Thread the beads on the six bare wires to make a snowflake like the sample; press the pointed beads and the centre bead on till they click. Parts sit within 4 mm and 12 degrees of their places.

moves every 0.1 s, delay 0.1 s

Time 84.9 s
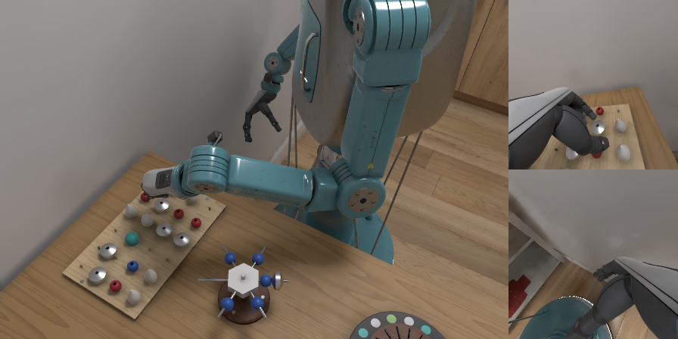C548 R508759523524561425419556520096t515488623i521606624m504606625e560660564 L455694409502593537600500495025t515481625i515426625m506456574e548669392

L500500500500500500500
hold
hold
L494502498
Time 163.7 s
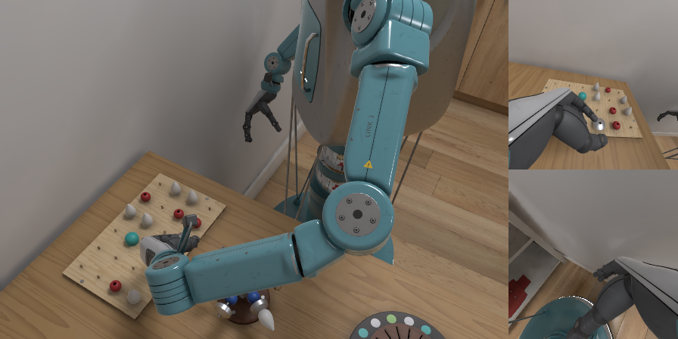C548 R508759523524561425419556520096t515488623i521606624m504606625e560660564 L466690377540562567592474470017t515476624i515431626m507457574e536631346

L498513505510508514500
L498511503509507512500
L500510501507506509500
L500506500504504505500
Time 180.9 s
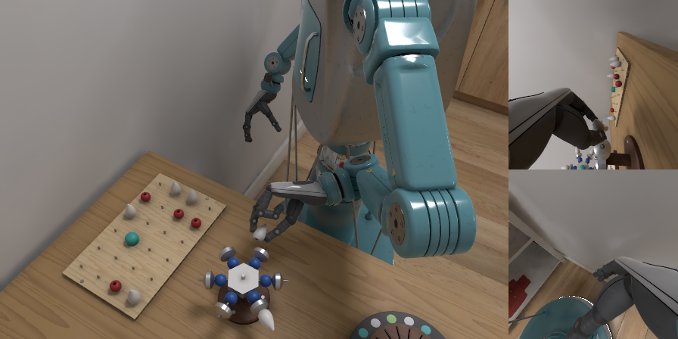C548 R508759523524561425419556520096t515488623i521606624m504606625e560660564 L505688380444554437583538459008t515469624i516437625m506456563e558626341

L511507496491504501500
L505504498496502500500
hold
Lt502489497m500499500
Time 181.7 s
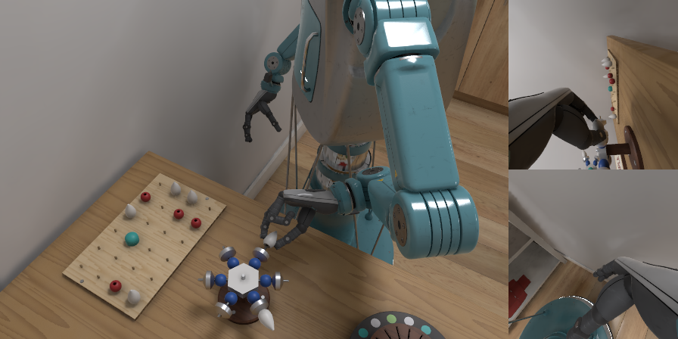C548 R508759523524561425419556520096t515488623i521606624m504606625e560660564 L509690378441547435580534452008t516469624i516437625m506455563e559627342

L498500498499500501500
L498500497
L498499496
L498499496
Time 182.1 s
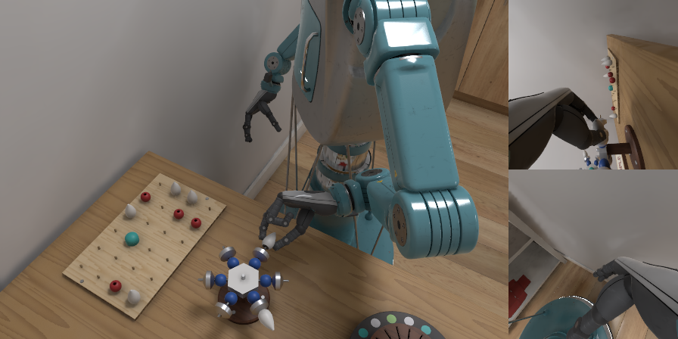C548 R508759523524561425419556520096t515488623i521606624m504606625e560660564 L509690377440546434580535451008t516469624i516437625m506455563e559627342

L498500497
L498500496
L497500496
L497500496
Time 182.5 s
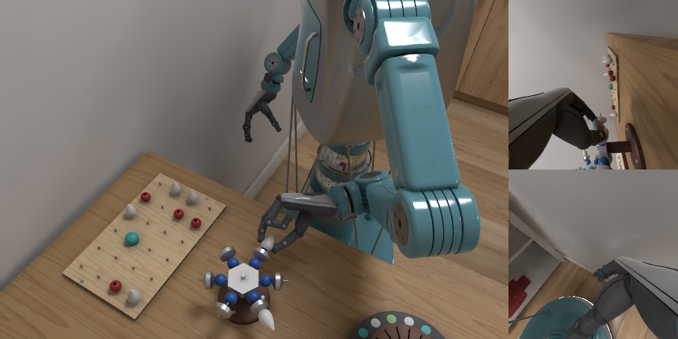C548 R508759523524561425419556520096t515488623i521606624m504606625e560660564 L508690375440546434580535451008t516469624i516437625m506455563e559626341

L498500497
hold
hold
hold
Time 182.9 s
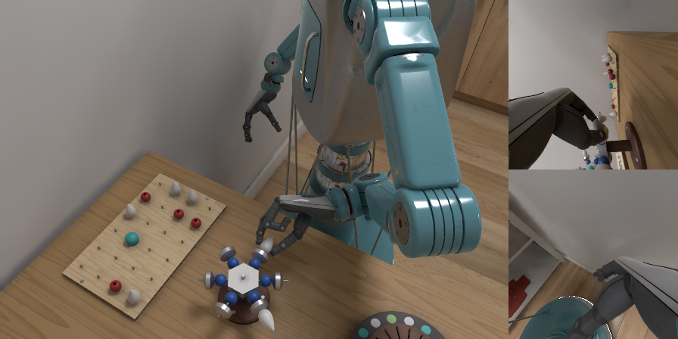C548 R508759523524561425419556520096t515488623i521606624m504606625e560660564 L507690375440546434580535451008t516469625i516437625m506455563e559625341

Lt501489497
L499500500t500495499i500504499
L499500499t500501500i500499500
L500500500
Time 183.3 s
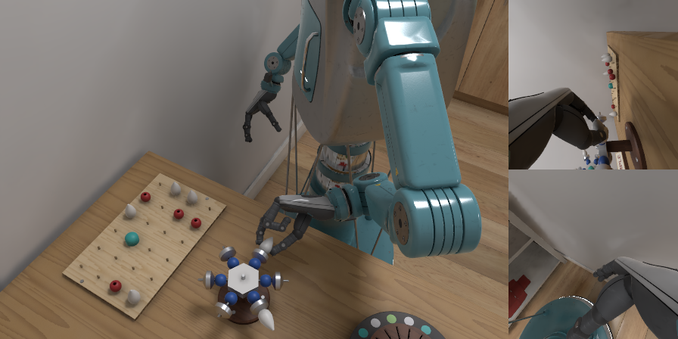C548 R508759523524561425419556520096t515488623i521606624m504606625e560660564 L507690375440546434580535451010t516470625i515436625m506455563e559625341

L501500502t500501500i500498500
L502500504t500502500i500498500
L502500505i500497500e496504501
L502500504t500502500i500499500
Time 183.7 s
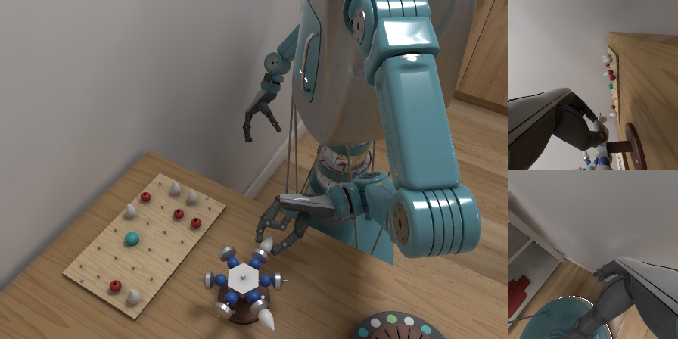C548 R508759523524561425419556520096t515488623i521606624m504606625e560660564 L508690376440546434580535451013t516472625i515434625m506455563e558626341

Lt500502500m500501505
Lm500501506
Lm500500506
Lt499496500i499502500m500501508
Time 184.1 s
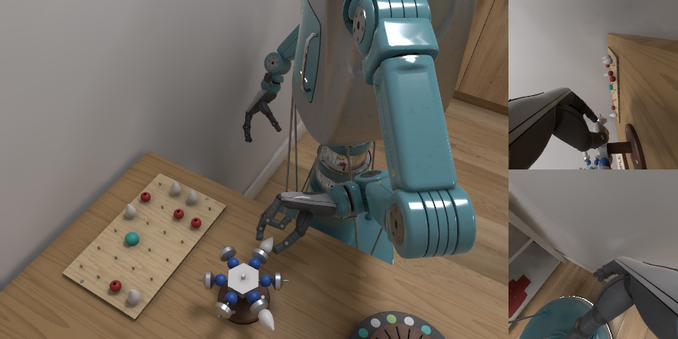C548 R508759523524561425419556520096t515488623i521606624m504606625e560660564 L508690376440546434580535451014t516474625i516433625m506456568e558626341

Lt499494500i500505500
L499500499t499494500
Lt500494500i501505500
L499500498t500499499i500505500
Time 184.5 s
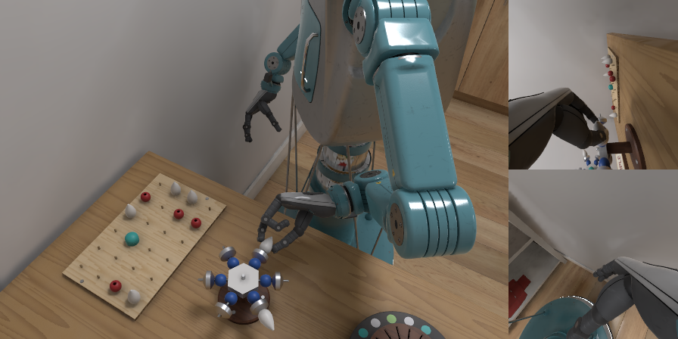C548 R508759523524561425419556520096t515488623i521606624m504606625e560660564 L508690376440546434580535451007t515469625i516437626m506457574e558626341

L498500498t501493498i501506499
L498500497t502477491i503521491m500500498
L497501495t505462482i507533482m500500497
L495501492t505457477i508537477
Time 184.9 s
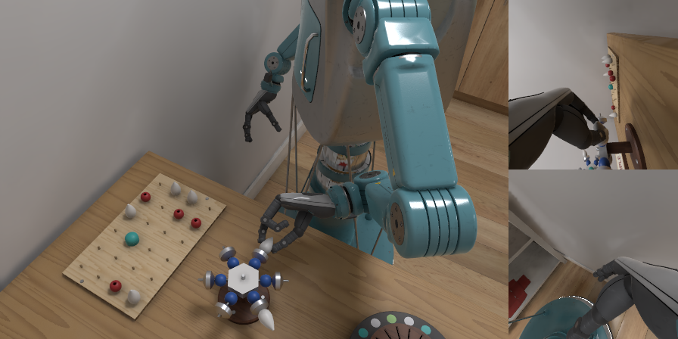C548 R508759523524561425419556520096t515488623i521606624m504606625e560660564 L507690376440546435580535451005t516468624i516440625m506457573e558626341

L493501489t505458478m500500497
L491502487i508536479m500500497
L491503487i508537478m500500497
L491502488m500500497
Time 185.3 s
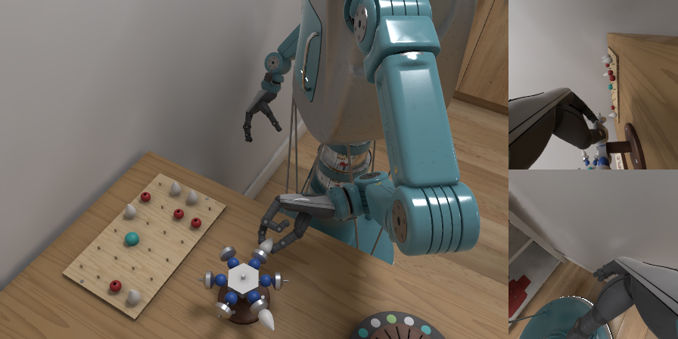C548 R508759524524561425419556520096t515488623i521606624m504606625e561660564 L507690375440547435580535451004t516467624i516440625m506456570e558625341

L495501493
L498501499m500500497
L499500500
Lm500500497
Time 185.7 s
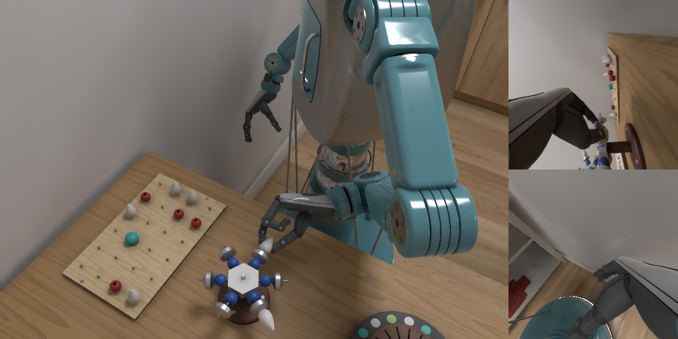C548 R508759523524561425419556520096t515488623i521606624m504606625e560660564 L507690376440546434580534451004t516467624i516441625m507456566e558626341

hold
hold
L498500499500500500500m500499498
hold
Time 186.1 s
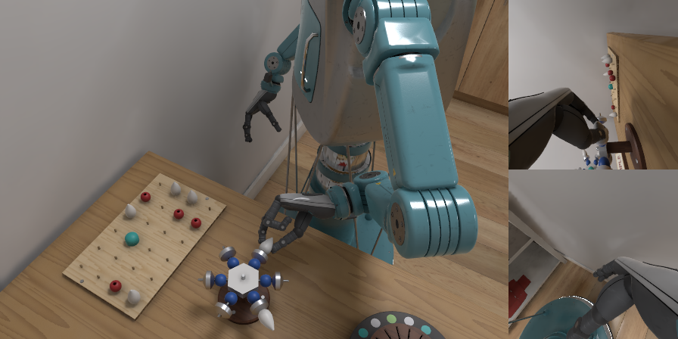C548 R508759523524561425419556520096t515488623i521606624m504606625e560660564 L507690376440546434580534451004t516467624i516441625m507456564e558626341

hold
L499500499
L500500500t504464483i506531484
L500500501t503471488i505525489m500499499
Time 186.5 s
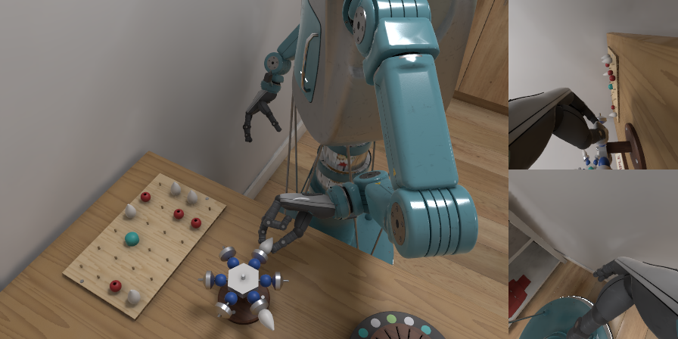C548 R508759523524561425419556520096t515488623i521606624m504606625e560660564 L507690376440546434580534451005t516467624i516441625m507455563e558626341

L500500502t502478492i503518493
L501500503t501484495i502512496
L502500504t501487496i501510497
Lt501489497i501508498
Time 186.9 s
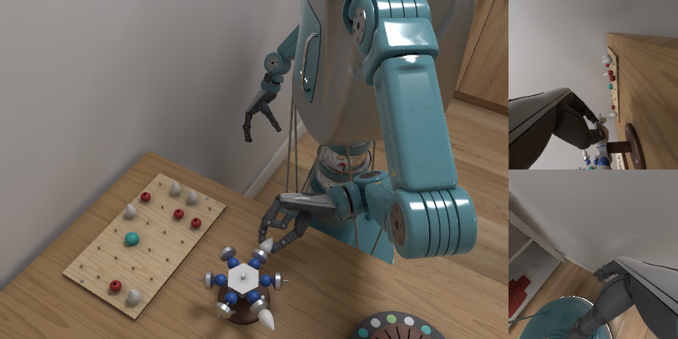C548 R508759523524561425419556520096t515488623i521606624m504606625e560660564 L508690376440546434580534451006t515468624i516440625m507454562e558626341

Lt502491498i501506498
Lt502493498i501505498m500501501
Li500504498m500501502
Lt501494498i500503499
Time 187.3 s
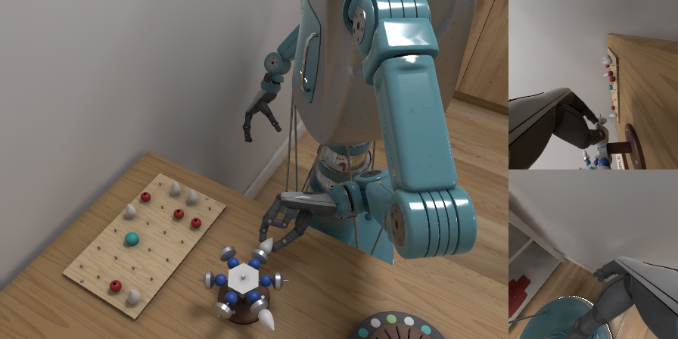C548 R508759523524561425419556520096t515488623i521606624m504606625e560660564 L508690376440546434580534451005t516468624i516440625m507455563e558626341

Lm500500502
Lt501495499m500500502
hold
Lm500501502
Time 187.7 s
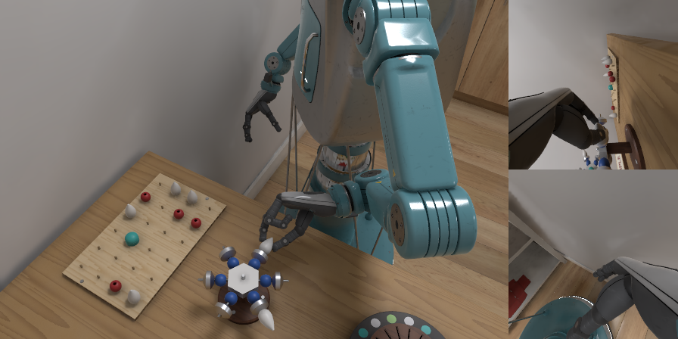C548 R508759523524561425419556520096t515488623i521606624m504606625e560660564 L508690377440546434580534451005t516468624i516439625m507455565e558626341

Li500503499
L500500501t500498500i500501500m500500501
L500499501t500501500i500499500m500499499
L501499501
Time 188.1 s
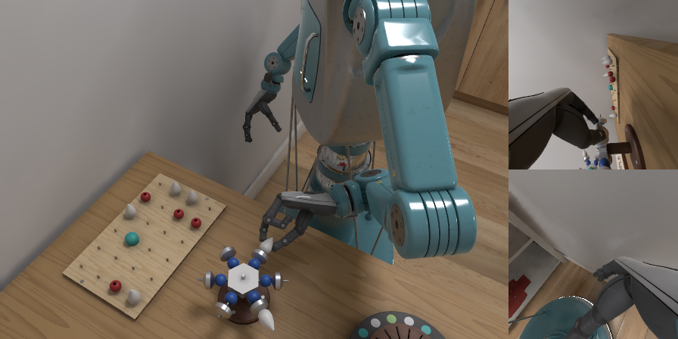C548 R508759523524561425419556520096t515488623i521606624m504606625e560660564 L508690377440546434580534451006t516469625i516439625m507456566e558627341

L501499501t500502500i500498500
Lt500502500i500497500
L501499501t500504500i500495500
L503497504t500505499i500495500m500500502
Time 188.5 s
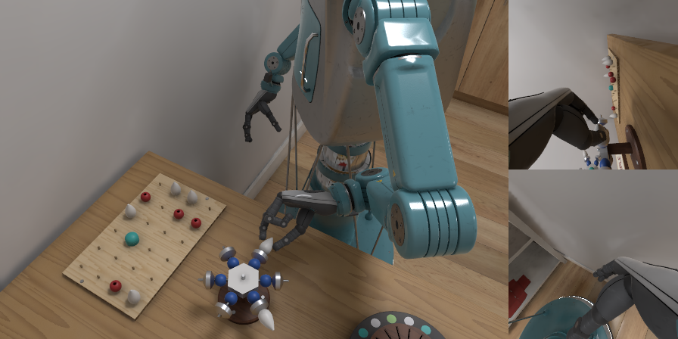C548 R508759523524561425419556520096t515488623i521606624m504606625e560660564 L508689377440546434580534451009t516470625i516437625m507455565e558627341

L505494507502499500500t500504500i500496501m500503504
L502493510506497501500i500497501m500502505
L496493511509494501500m499501507
L491494512513492502500
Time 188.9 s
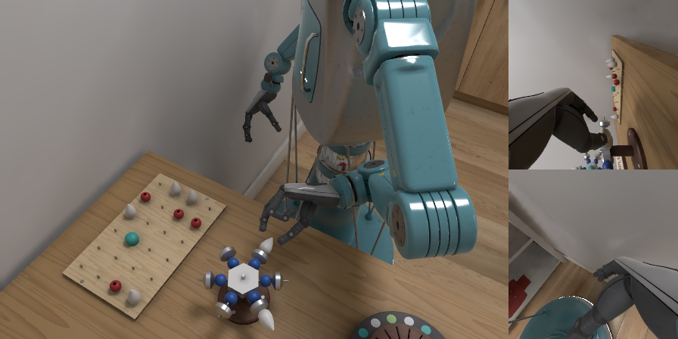C548 R508759523524561425419556520096t515488623i521606624m504606625e560660564 L509687381443551436582539458016t515475625i516432626m507457570e559628342

L488495514515491502500m500500502
L486496514516490502500m500499502
L485496514517490502500
L485496514517490502500
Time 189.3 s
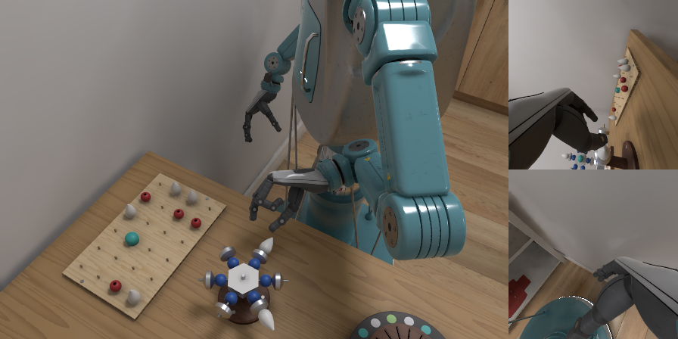C548 R508759523524561425419556520096t515488623i521606624m504606625e560660564 L504685387450564442585548480016t515475625i516431626m506457574e557634345

L486497514516490502500
L486498514516490502500
L485498514516491502500
L485498513517491502500
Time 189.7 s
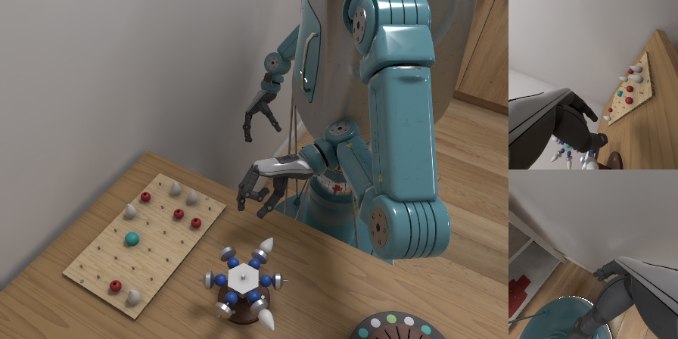C548 R508759523524561425419556520096t515488623i521606624m504606625e560660564 L498685394457576452585552505016t515475625i516431626m506456574e554640349

L485498513517490502500
L485498513516490502500e499516514
L486499513516490503500e505518516
L486500513516490503500e504517516
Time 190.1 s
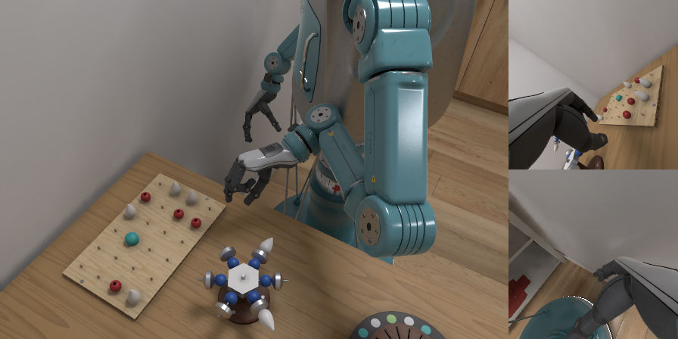C548 R508759523524561425419556520096t515488623i521606624m504606625e560660564 L492684400461585466581550531016t515475625i516431626m506456574e554647355

L486500513516490502500
L485500513517490502500
L485500512517490502500
L486500512516491502500
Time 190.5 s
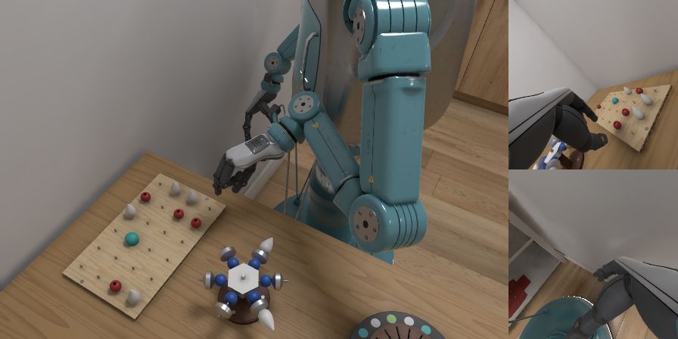C548 R508759523524561425419556520096t515488623i521606624m504606625e560660564 L485685406462591482573541554016t515475625i516431626m506456574e552653362

L486500512516491502500
L486501512516490502500
L486502512516490502500
L486503512517490503500e494510515
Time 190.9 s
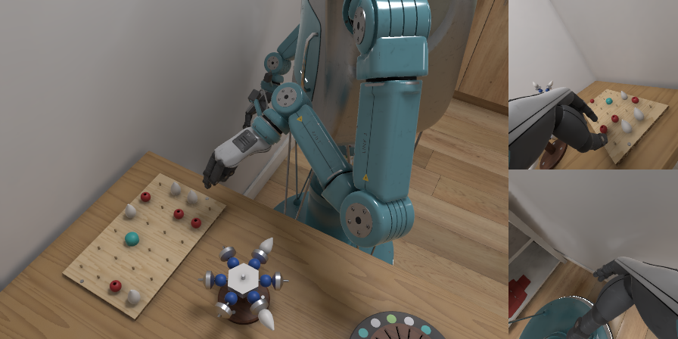C548 R508759523524561425419556520096t515488623i521606624m504606625e560660564 L479685412462592499563527572016t515475625i516431626m506456574e550658368

L486503513517490503500e494509514
L486504512516490502500
L487505512516491502500
L490507509514492502500
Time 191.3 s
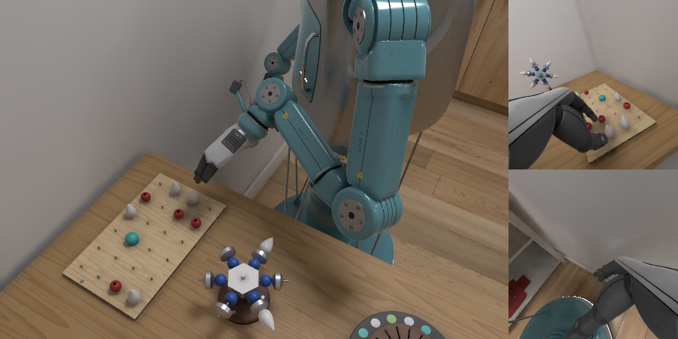C548 R508759523524561425419556520096t515488623i521606624m504606625e560660564 L473687418458589515551509586016t515475625i516431626m506456574e549662375

L492508506511493501500
L496506503507495501500
L499503502
hold
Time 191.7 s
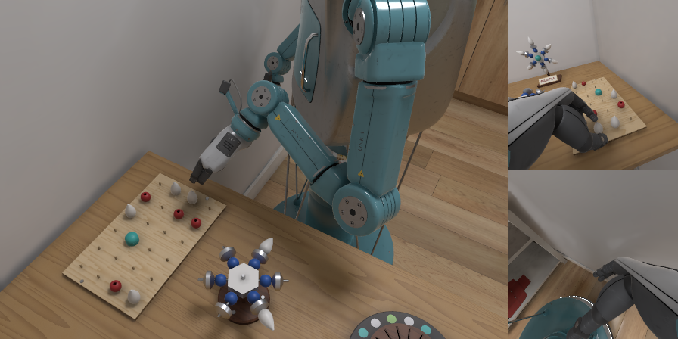C548 R508759523524561425419556520096t515488623i521606624m504606625e560660564 L471689420455587522544500590016t515475625i516431626m506456574e550664378

L500500500
hold
L499500498
L497503492
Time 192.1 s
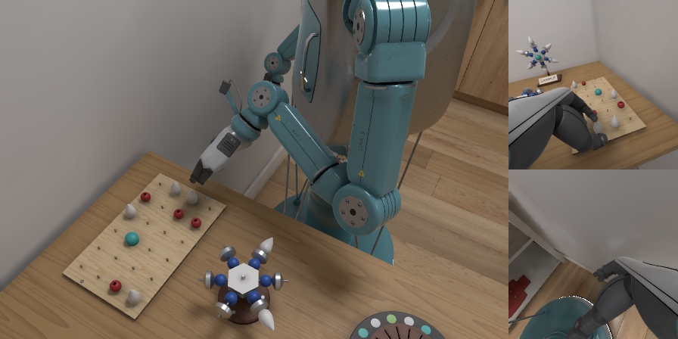C548 R508759523524561425419556520096t515488623i521606624m504606625e560660564 L471689420455587522544500590016t515475625i516431626m506456574e550663377

L495507486
L493513484
L492517487e501494489
L494520492
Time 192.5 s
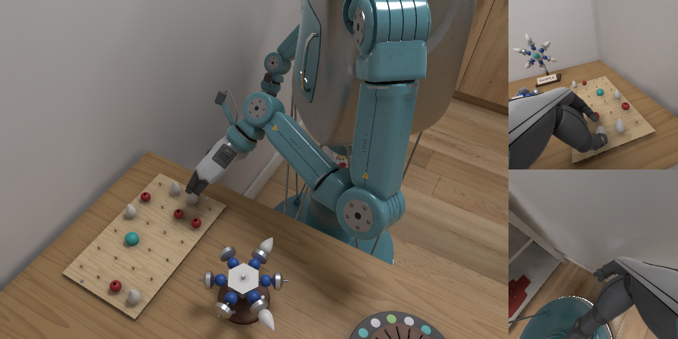C548 R508759523524561425419556520096t515488623i521606624m504606625e560660564 L468694414455587522544500590016t515475625i516431626m506456574e551661373

L496519497
L497517500
L498513501
L499508501
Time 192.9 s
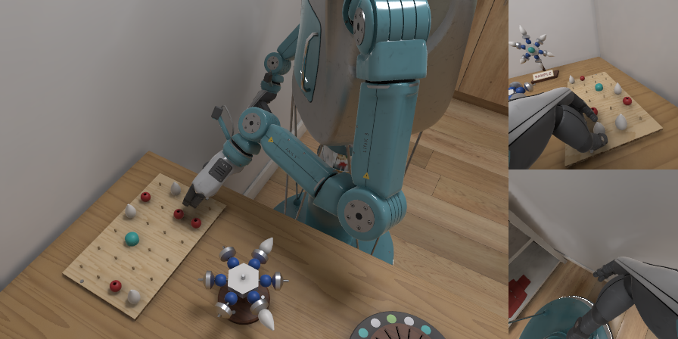C548 R508759523524561425419556520096t515488623i521606624m504606625e560660564 L467702414455587522545500590016t515475625i516431626m506456574e551662374

hold
hold
hold
Lt500494500i500506500
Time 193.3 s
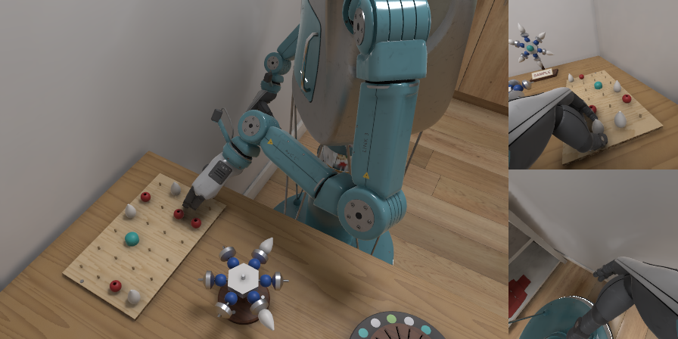C548 R508759523524561425419556520096t515488623i521606624m504606625e560660564 L467702414455587522545500590016t515475625i516431626m506456574e551662374

hold
Lt500494500i500507500
Lt500497500i500505500
Lt500496498i500506498
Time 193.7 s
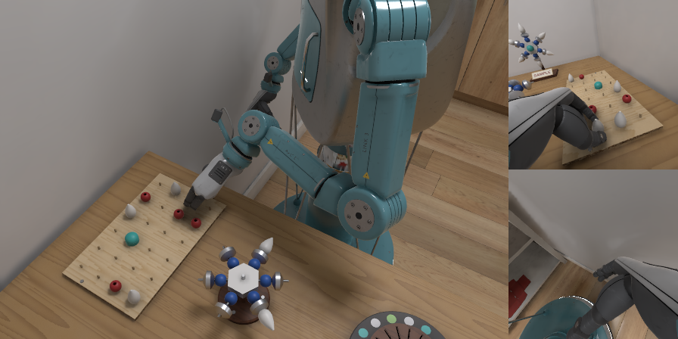C548 R508759523524561425419556520096t515488623i521606624m504606625e560660564 L467702414455587522545500590010t515471625i516436626m506456574e551662374

Lt500492498i501509497m500500497
Lt501488497i502511496
Lt501488497m500500497
L500499500t501488497i501511497m500500497
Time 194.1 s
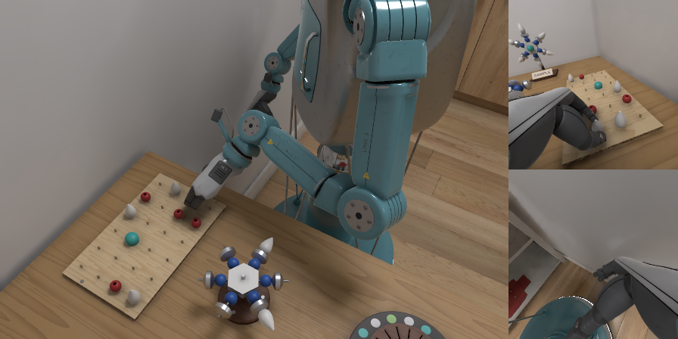C548 R508759523524561425419556520096t515488623i521606624m504606625e560660564 L467702414455587522545500590009t515470625i516438626m506456572e551662374

L500498500m500500497
L500496500m500500497
L500493500
L500491500m500500497
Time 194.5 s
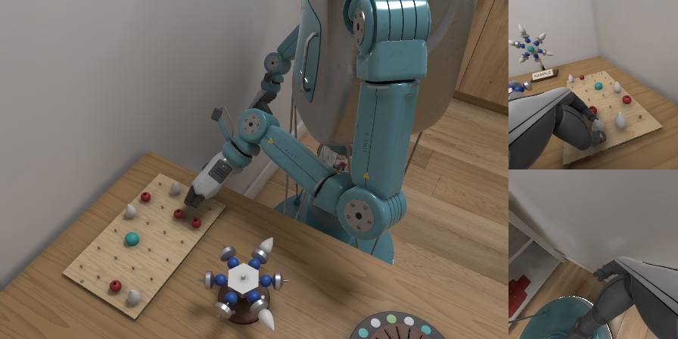C548 R508759523524561425419556520096t515488623i521606624m504606625e560660564 L467701414455587522544500590009t515470625i515438626m506456568e551662374

L500489500498500500500
L501487500495500500500
L501486499490500499500m500500497e490502503
L502487496486500498500e488502503
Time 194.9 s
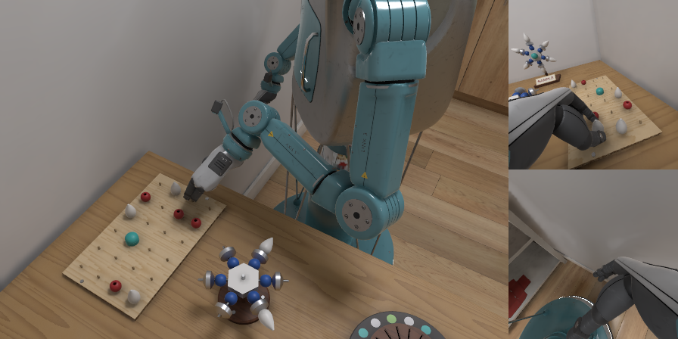C548 R508759523524561425419556520096t515488623i521606624m504606625e560660564 L467695413455588515545507589009t515470625i515438626m506456566e549662375

L504487492482501498500e489501502
L506488490481502497500m500499498
L506490488481503495500e497501503
L506492487482503494500e505503506
